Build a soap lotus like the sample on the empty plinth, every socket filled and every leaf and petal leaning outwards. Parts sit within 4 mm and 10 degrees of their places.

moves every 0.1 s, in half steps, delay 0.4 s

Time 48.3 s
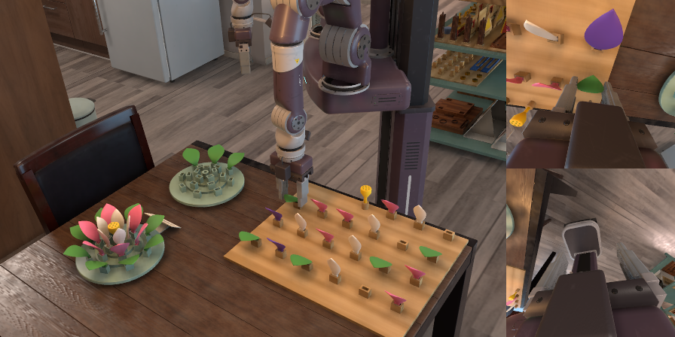C533 R481665659499600500500500600094e516550666 L508705532500600499421501561048e516579540

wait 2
L502482504
L502464504
L500442502
L498424502500500500500
L481410510500502500500
L458412522500508500500
L426440537500522500500
L401474549502538500500
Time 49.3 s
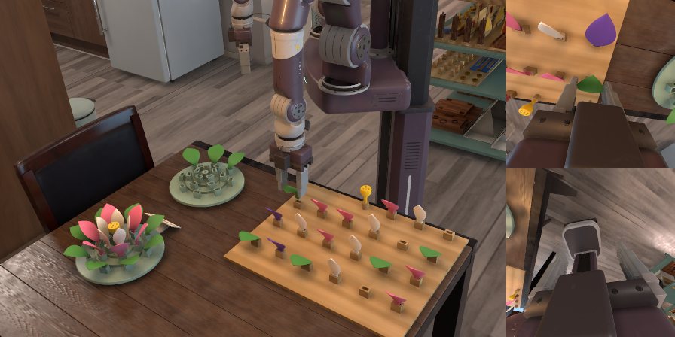C533 R481665659499600500500500600094e516550666 L508694532500600499421501561048e517568542

L388496555502546500500
L386502557502550500500
L386502559502552502500
L387502561502552502500
L389502564502552502500
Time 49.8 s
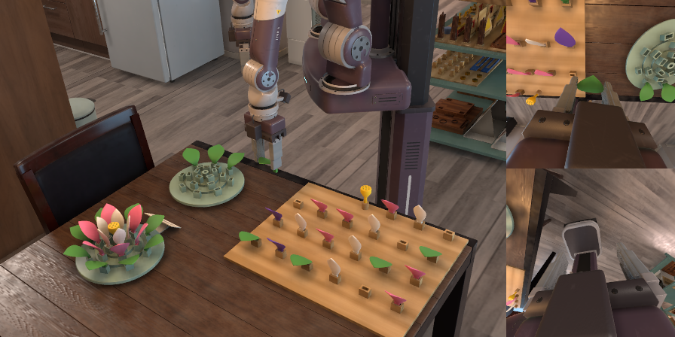C533 R481665659499600500500500600094e516550666 L485681543501600498442503581048e511560557

L389502564502554502500
L389502564502554502500
L389504566502554502500
L391504566502552502500
L397506562502548502500
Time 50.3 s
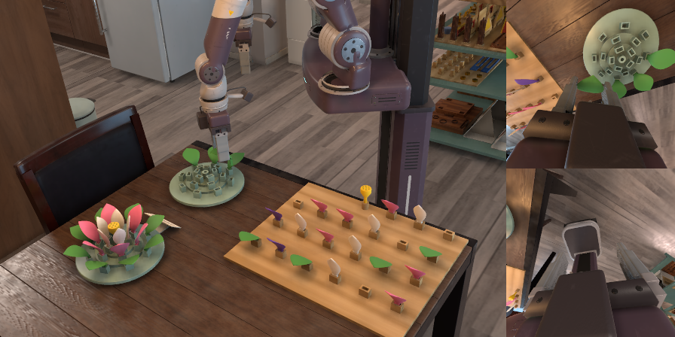C533 R481665659499600500500500600094e516549666 L458682558501600498481502598048e496566567

L417514550502534502500
L440522536502518504500
L468524521
L489520507500502502500
hold
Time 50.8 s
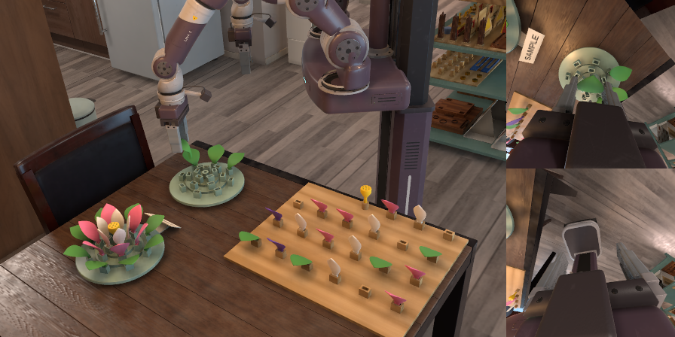C533 R481665659499600500500500600094e517549666 L430685574500600498525502597048e482578575

L502502500
hold
hold
L500510500
L500524500500502498500
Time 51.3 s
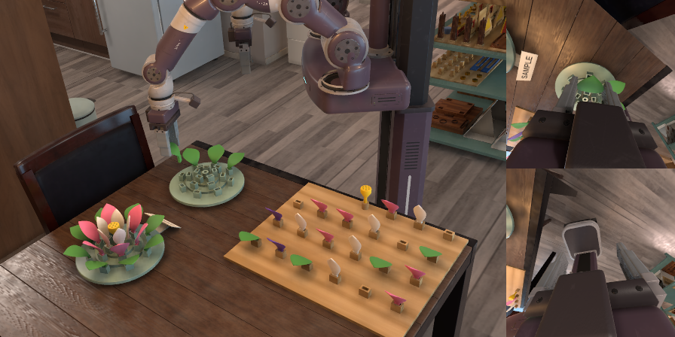C533 R481665659499600500500500600094e517549666 L427688576499600498526502596048e479583577

L502534500
L502538498
L502530498
L500516500
L502506500
hold
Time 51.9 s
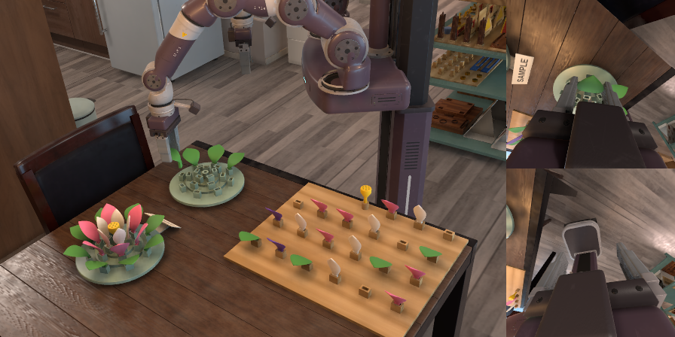C533 R481665659499600500500500600094e517549666 L427696576501600498527501596048e476588577

L502498500
hold
hold
hold
L502502502
L500506502502502498500
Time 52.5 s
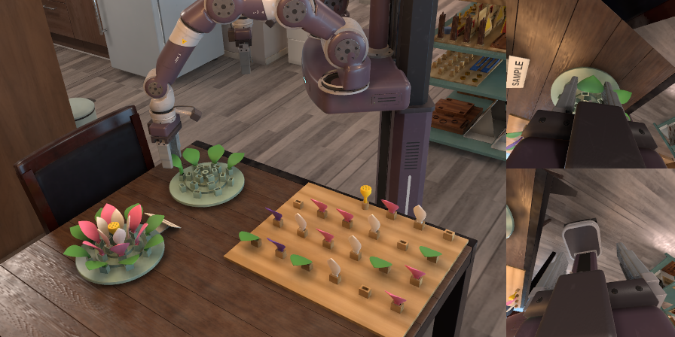C533 R481665659499600500500500600094e517549666 L427698576500600498527502596048e476590576

L500508500
L502510500500500500500
L502514500
L502516500
L502514500
L502508500
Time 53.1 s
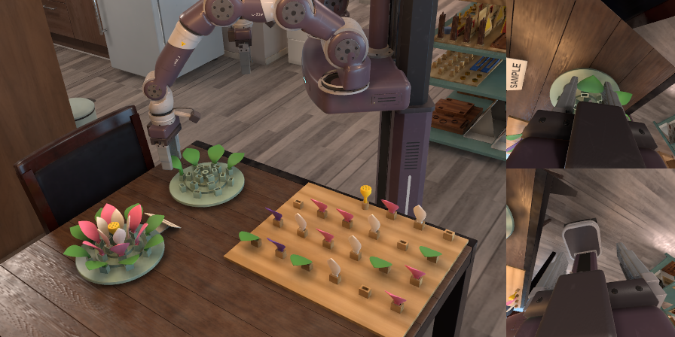C533 R481665659499600500500500600094e517549666 L427700576501600499528501596048e475592576

L502504500
hold
hold
hold
hold
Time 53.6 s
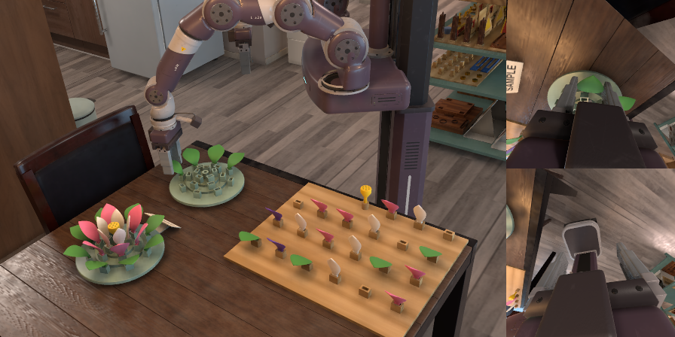C533 R481665659499600500500500600094e517549666 L427703576501600499528501596048e474594576

L502498500500500500510
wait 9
L502482498
L502460496
L512434485
L527422467500496500504
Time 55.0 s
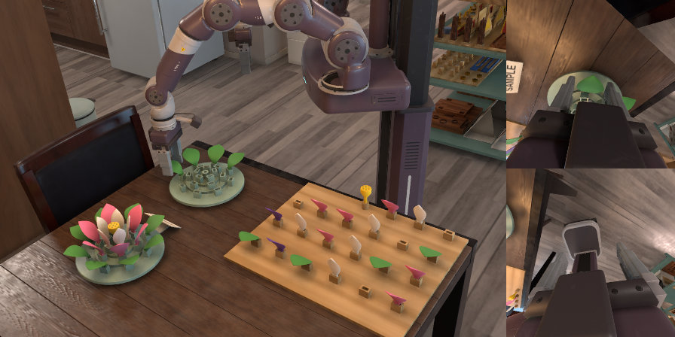C533 R481665659499600500500500600094e517549666 L427703576501600499528501596058e474594576

L549438434500478500500
L567466408500462500500
L577488393500450500500
L577496391500446498500
L577498391500446498500
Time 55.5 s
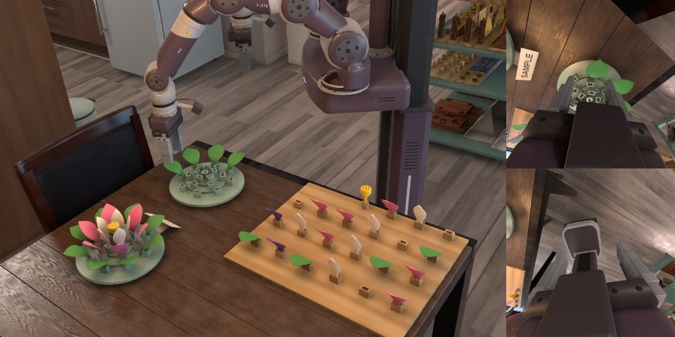C533 R481665659499600500500500600094e517549666 L432688568500600499522501598062e481581572

L579498393500446498500
L579498393498446498500
L579498391498446500500
L579498391498444500500
L577498391498444500500
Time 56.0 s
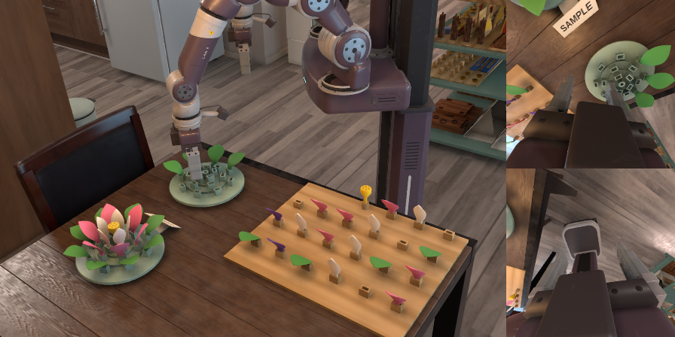C533 R481665659499600500500500600094e516549666 L454687537500600501470499595062e491574555

L577500393498448498500
L574502397498454498500
L561510415498468498500
L544520438498482500500
L525522468
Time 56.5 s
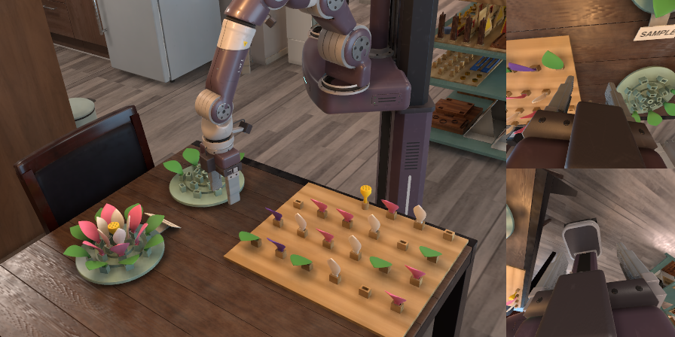C533 R481665659499600500500500600094e516550666 L474687508500600501429499570062e503573538

L511520489
hold
L502502502
hold
hold
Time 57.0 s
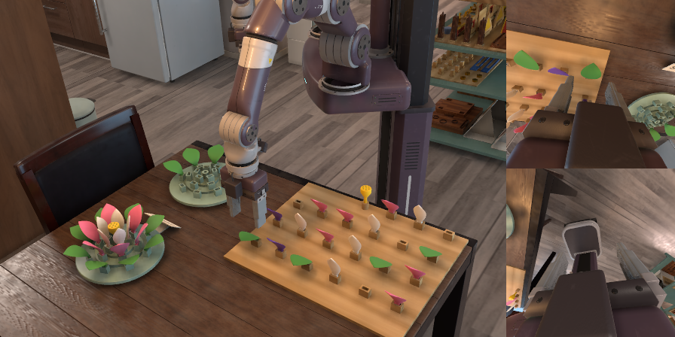C533 R481665659499600500500500600094e516550666 L481692497500600501421499562062e508578529

L500514502498498500500
L498530504
L498540504
L500544502
L502542502
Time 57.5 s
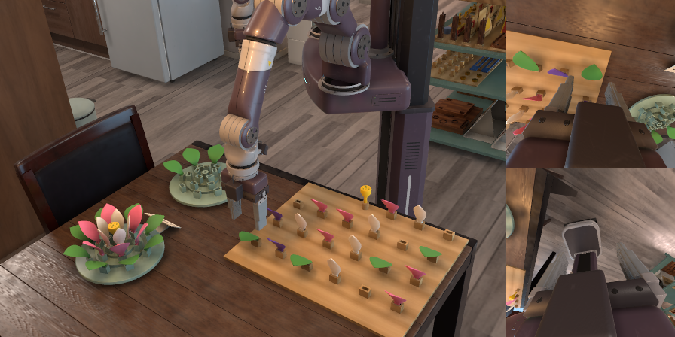C533 R481665659499600500500500600094e516550666 L481693497500600500421500561062e507579528

L502532502
L502516502
L502504502
hold
L502496502498500500460
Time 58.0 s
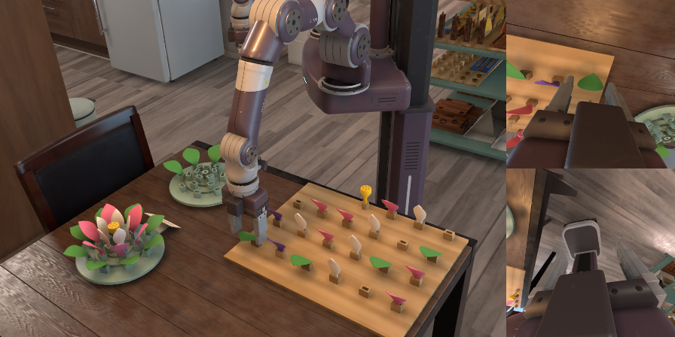C533 R481665659499600500500500600094e516550666 L481705497500600500421500561062e504587525

L502496502500500500460
L502498502500500500460
L502498502500500500490
L502498502500500500490
L502498502500500500490
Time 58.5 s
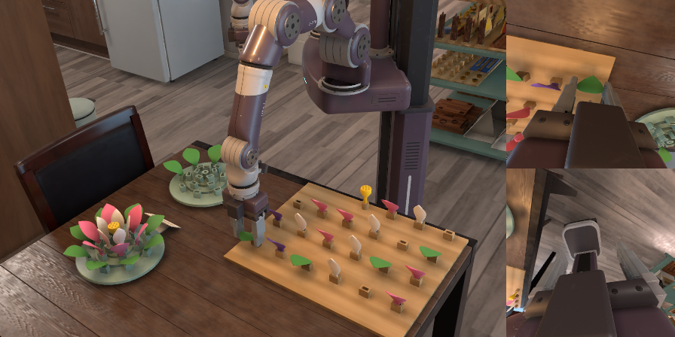C533 R481665659499600500500500600094e516550666 L481705497500600499421500561048e504588525

hold
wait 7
L502482504
L502462504
L502438502
L500420504
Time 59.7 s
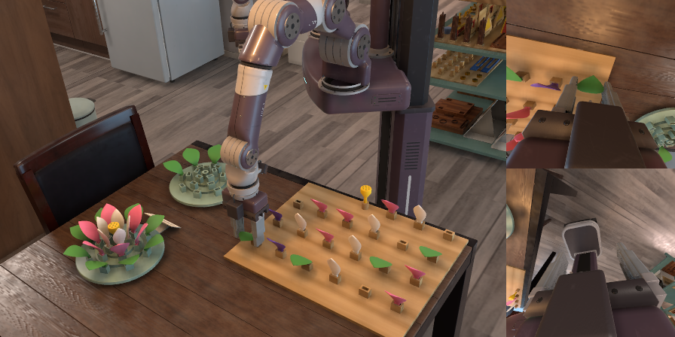C533 R481665659499600500500500600094e516550666 L481705497500600499421501561048e504588525

L486408519500502500500
L470410539500504500500
L447440565502510498500
L427474585502516498500
L418496596502520500500
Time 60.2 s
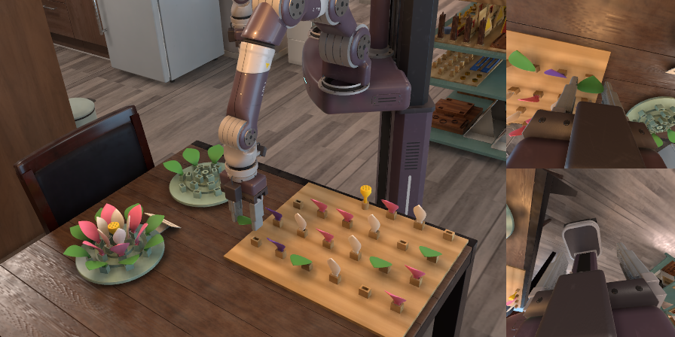C533 R481665659499600500500500600094e516550666 L479687500500600498421501562048e507576531

L418502598502520502500
L418502598502520502500
L418502598502520500500
L420502599502522500500
L418502598500522502500
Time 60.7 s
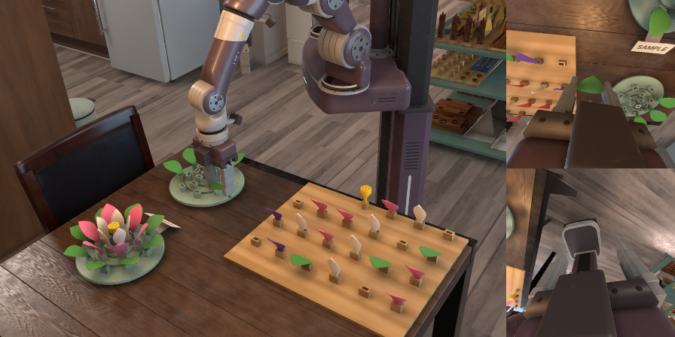C533 R481665659499600500500500600094e516550666 L459682523501600499432501573048e499571545

L418504598500520502500
L423506593502518502500
L436514576502512502500
L454522556502506502500
L477524530
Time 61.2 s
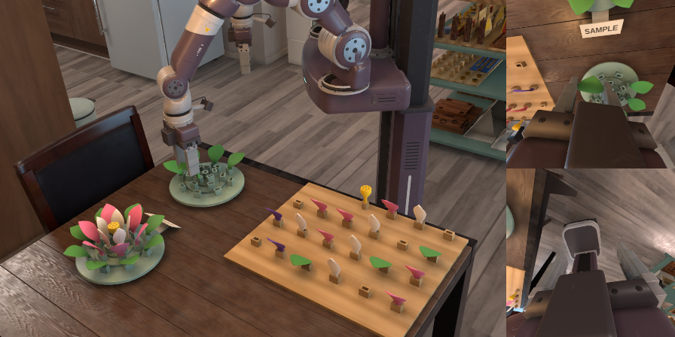C533 R481665659499600500500500600094e517549666 L438683548501600498446502584048e487576560

L493520509
L500512502
hold
hold
hold
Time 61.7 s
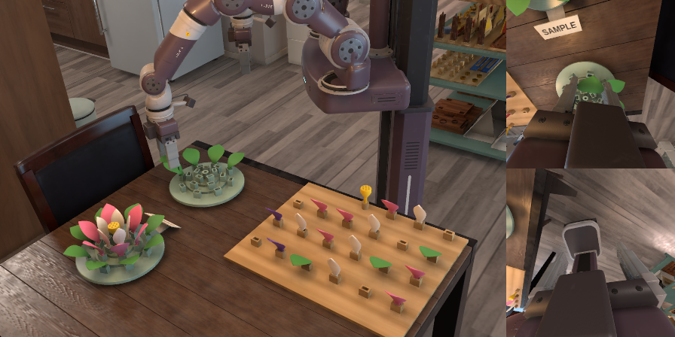C533 R481665659499600500500500600094e517549666 L429688558500600499450501587048e480583566

L502508500502502500500
L502522498
L500532498502502500500
L500536500
L502528500
L502516500
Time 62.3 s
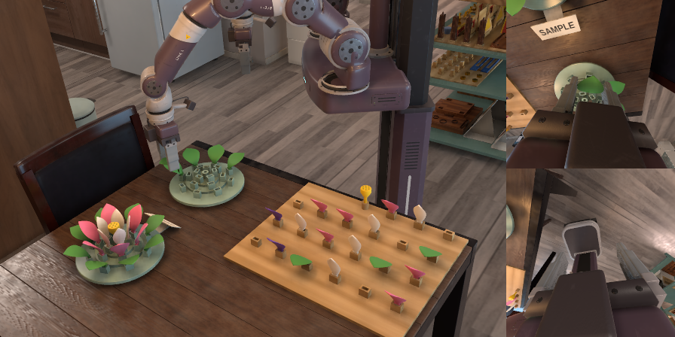C533 R481665659499600500500500600094e517549666 L429691558500600500451500587048e479585566

L502506500
hold
hold
hold
L502500502
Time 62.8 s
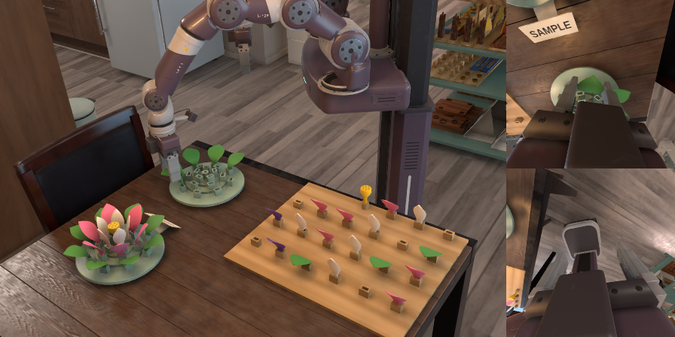C533 R481665659499600500500500600094e517549666 L429697558500600501451500587048e477590565

L502504502
L502510500
L502512500
L502514500
L504516500
L504514500
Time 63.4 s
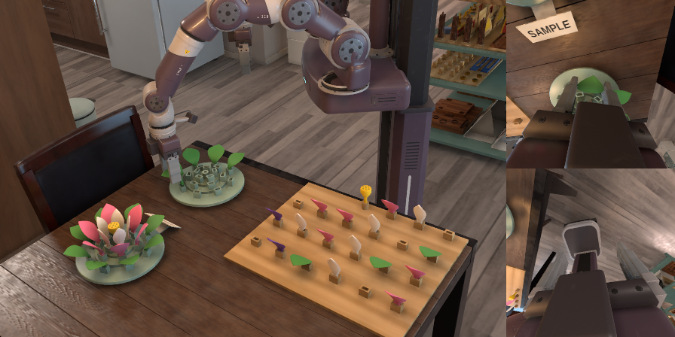C533 R481665659499600500500500600094e517549666 L429699558500600501451500587048e477591565

L502510502
L502504502
hold
hold
L504498500500500500510
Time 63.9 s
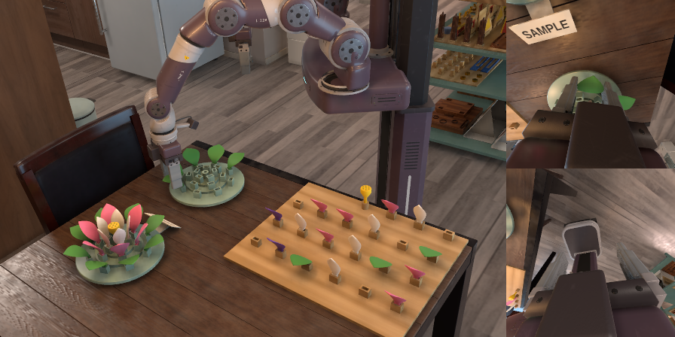C533 R481665659499600500500500600094e517549666 L429703558500600500451500587048e476594565

hold
hold
hold
hold
hold
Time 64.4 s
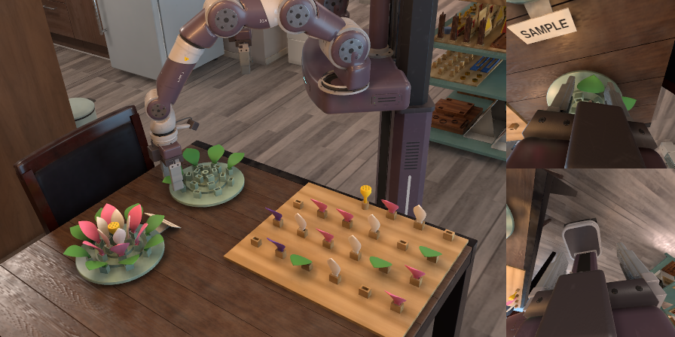C533 R481665659499600500500500600094e517549666 L430703558500600500451500587058e476594565

L502482502
L502462500
L509438491
L522424478500498500505
L549436455500496500500
L573458431500492498500
L587480416500488498500
Re500500500 L589492410500486500500e537468445
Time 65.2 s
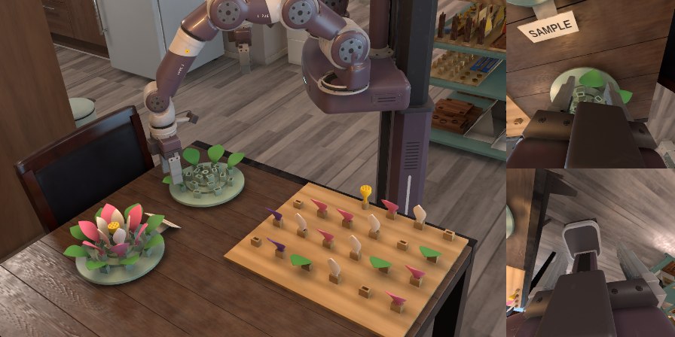C533 R481665659499600500500500600094e517549666 L431694556500600500451500587059e480585564

L589498410498486500500
L589498412498486498500
L589498412498486498500
L591498412498486498500
L591498410498486498500
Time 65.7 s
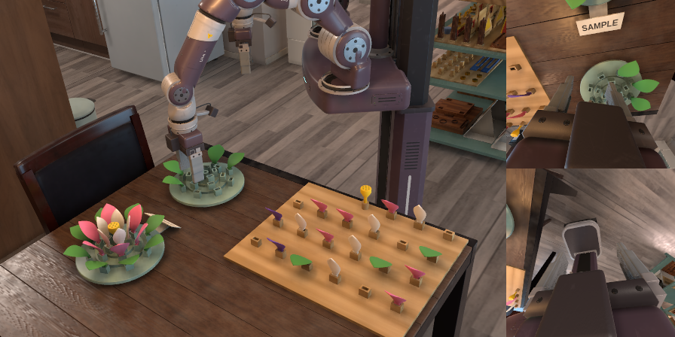C533 R481665659500600500500500600094e516550666 L450686536499600501443499582063e492574551

L589500410498486498500
L589500412498486500500
L589498412498486500500
L591498410498486498500
L591498410498486498500
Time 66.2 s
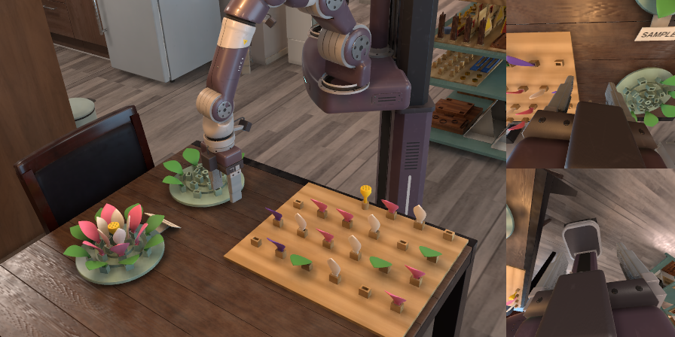C533 R481665659499600500500500600094e517550666 L473686513500600501433499574063e504572537

L589498412498486500500
L583500416498488500500
L569510432498492498500
L551520451498496498500
L529522475
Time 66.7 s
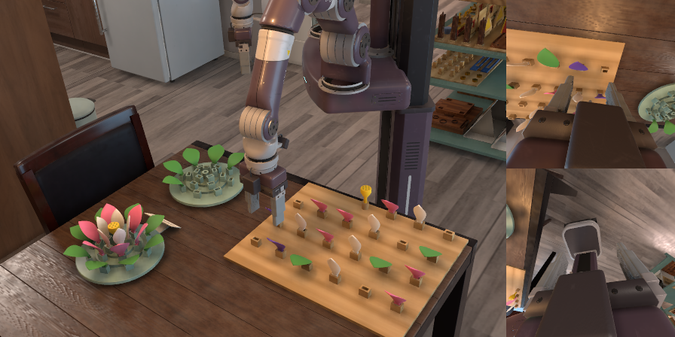C533 R481665659499600500500500600094e516550666 L498687487499600501423499564063e519574524

L511520493
L502512500
hold
hold
L500512500498500500500
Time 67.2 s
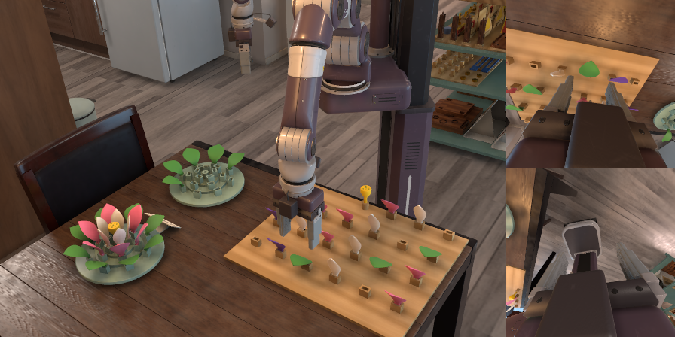C533 R481665659499600500500500600094e516550666 L510691476500600501421500561063e525580516

L500530498496500500500
L500542498
L502546500
L502542500
L502532502
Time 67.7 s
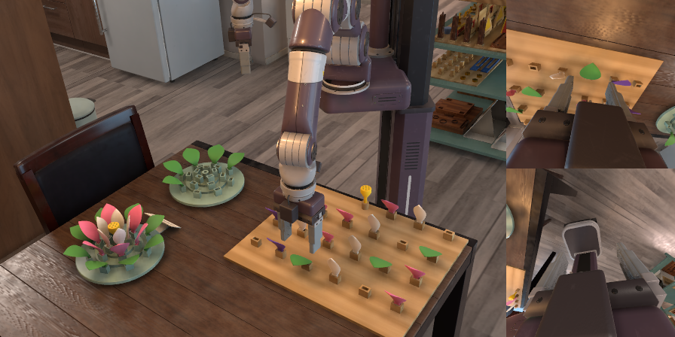C533 R481665659499600500500500600094e516550666 L509695475500600499421501561063e524582515

L500516502
hold
hold
L502498500498500500460
L502498500498500500460
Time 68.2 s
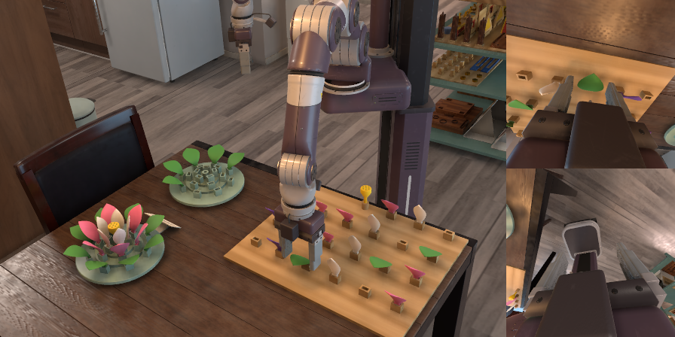C533 R481665659499600500500500600094e516550666 L509705475500600499421501561063e523590512

L502498502500500502460
L502498502500500502490
L502498502500500500490
L502498502500500500490
hold
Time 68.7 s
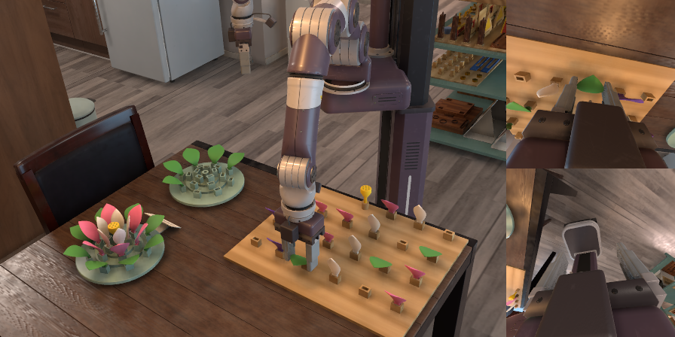C533 R481665659499600500500500600094e516550666 L509705475500600498421502561048e523589512

hold
hold
hold
L500482502
L500460502
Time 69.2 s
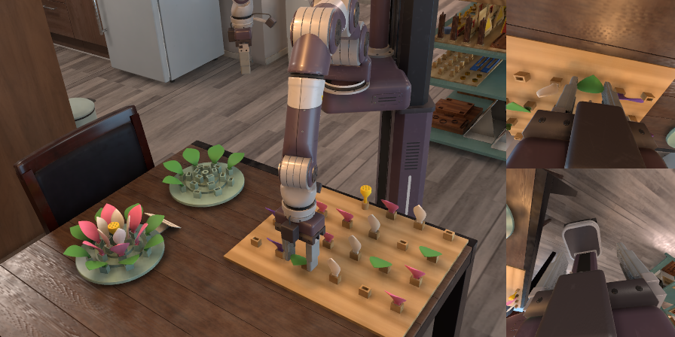C533 R481665659499600500500500600094e516550666 L509705475500600498421501561048e523589512

L502434502
L499416506
L482408522500498498500
L461412544502496498500
L437442568502492500500
L421476587502486500500
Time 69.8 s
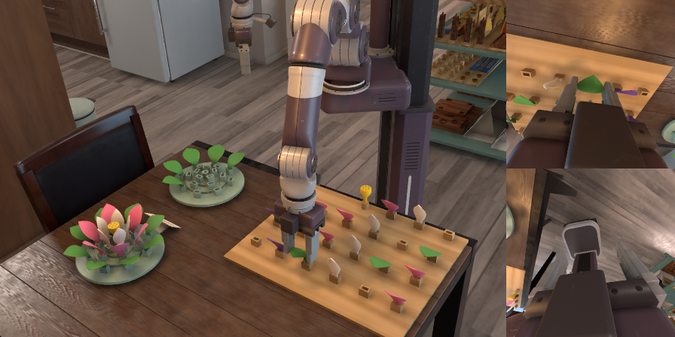C533 R481665659499600500500500600094e516550666 L509695475500600497421501561048e525580516

L414498598502484500500
L412502600502484500500
L412502600500484502500
L412502600500482502500
L412502600502482502500
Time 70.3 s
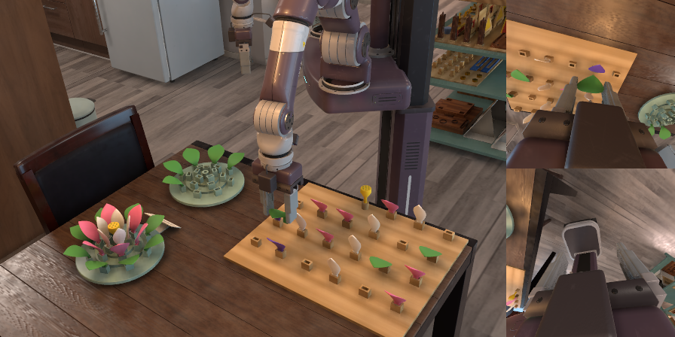C533 R481665659499600500500500600094e516550666 L495681491501600497417502555048e516569531

L412502600502482502500
L412504598502482502500
L412504598502484502500
L414502598502484502500
L418504594502486502500
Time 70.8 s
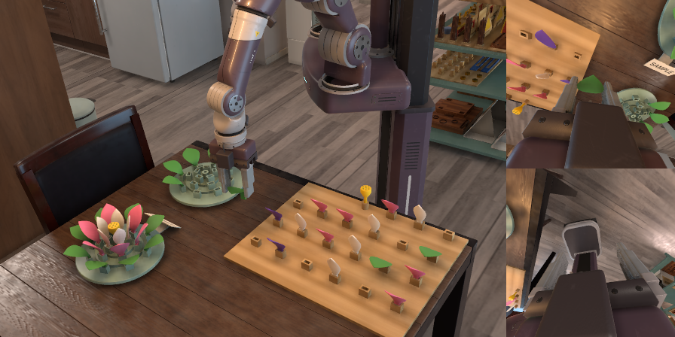C533 R481665659499600500500500600094e517550666 L469682519501600497408502540048e502568545

L432514578502490502500
L450522557502494502500
L473524531
L491520511
L502512502
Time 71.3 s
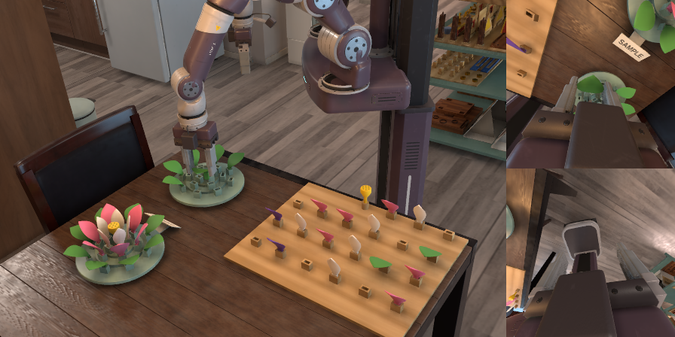C533 R481665659499600500500500600094e517550666 L449683541501600497404502528048e490573558

hold
hold
hold
L500510500
L500522498500502502500
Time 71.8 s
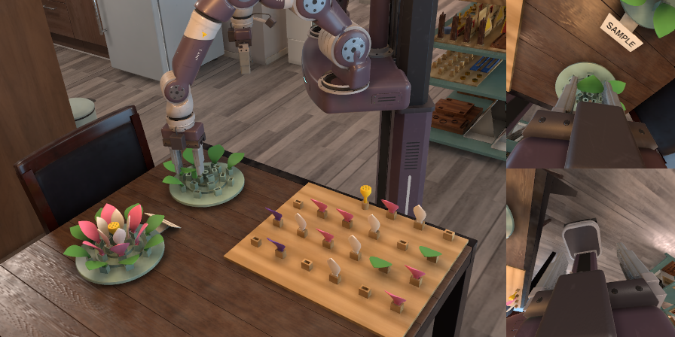C533 R481665659499600500500500600094e517549666 L444688547501600498404501527048e486577560

L502534498
L502536500502502502500
L502528500
L502516500
L502506500
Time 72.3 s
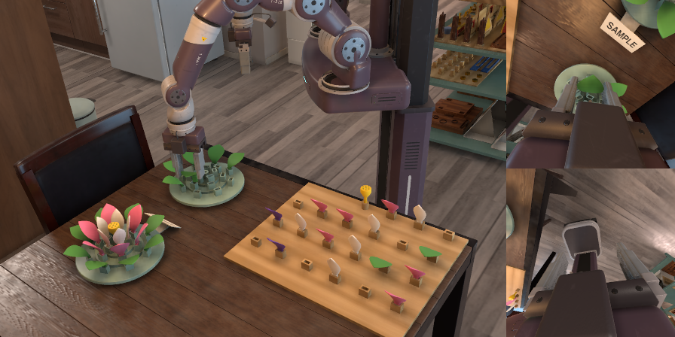C533 R481665659499600500500500600094e517550666 L444694546500600499404500528048e485580559

hold
L502498502
hold
hold
L502502500498500500500
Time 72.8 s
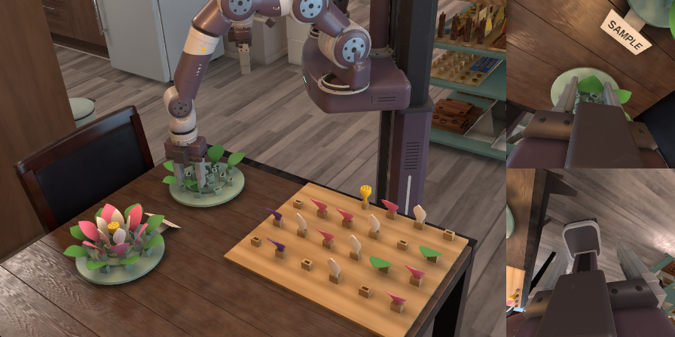C533 R481665659499600500500500600094e517550666 L444697546500600499404500528048e483583558

L500506500
L500510502
L502510502
L502514502
L502516502500500500500
L502514500
L502508500
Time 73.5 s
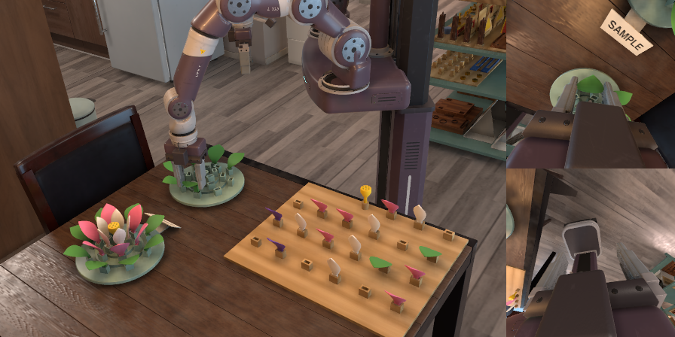C533 R481665659499600500500500600094e517550666 L443700546500600498404500528048e482585558

L502504502
hold
hold
L502498500500500500510
hold
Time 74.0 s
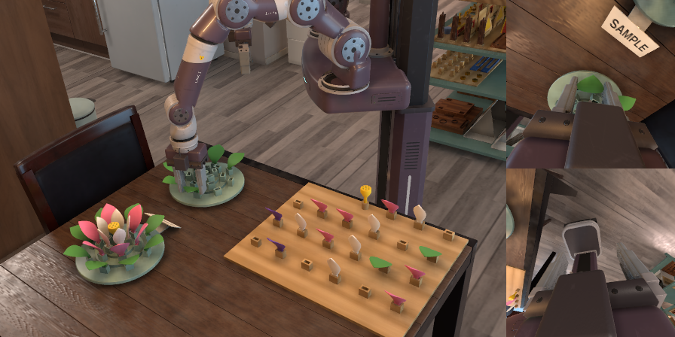C533 R481665659499600500500500600094e517550666 L444703546500600498404500528048e481588558

hold
hold
hold
hold
L502482502
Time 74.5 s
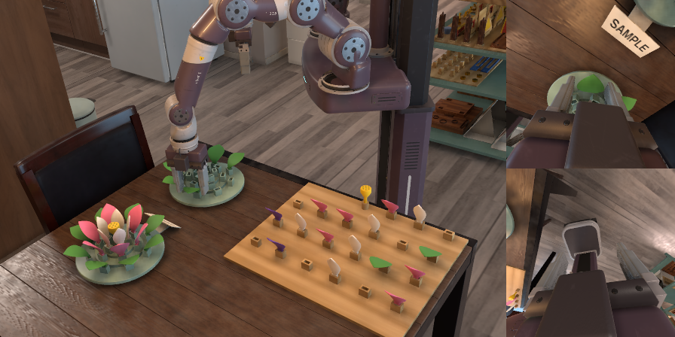C533 R481665659499600500500500600094e517550666 L444703546500600498404501528058e481588558

L504462500
L515436493
L530422481500500500504
L560436460500504500500
L588462440500506498500
L603484430502508498500
L608494428502510498500
